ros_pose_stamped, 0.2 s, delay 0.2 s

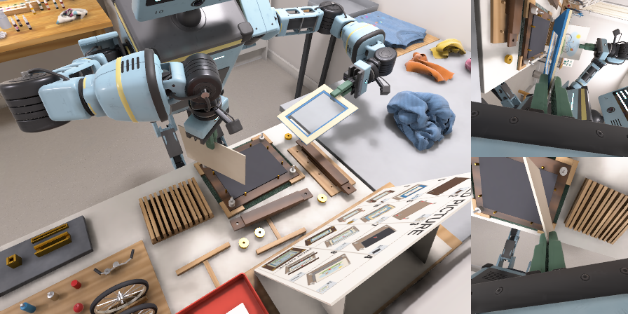R 449 -108 202, -12 8 -99, 48 -87 -13, 1. L 431 349 159, 1 -96 -27, 1 -27 96, 7. Base. Camera 903 -303 706, -57 33 -75, 52 86 -1
right_pose: {position: {x: 0.4490, y: -0.1083, z: 0.2024}, orientation: {x: -0.966, y: -0.249, z: 0.048, w: 0.053}}
right_gripper: {position: 0.0012}
left_pose: {position: {x: 0.4307, y: 0.3491, z: 0.1586}, orientation: {x: 0.797, y: 0.005, z: 0.000, w: 0.603}}
left_gripper: {position: 0.0071}
base: {forward: 0.0000, left: 0.0000, turn_left: 0.000}

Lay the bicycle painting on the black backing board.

right_pose: {position: {x: 0.4381, y: -0.0583, z: 0.1989}, orientation: {x: -0.883, y: -0.452, z: 0.083, w: 0.089}}
right_gripper: {position: 0.0000}
left_pose: {position: {x: 0.4306, y: 0.3492, z: 0.1592}, orientation: {x: 0.797, y: 0.005, z: 0.000, w: 0.605}}
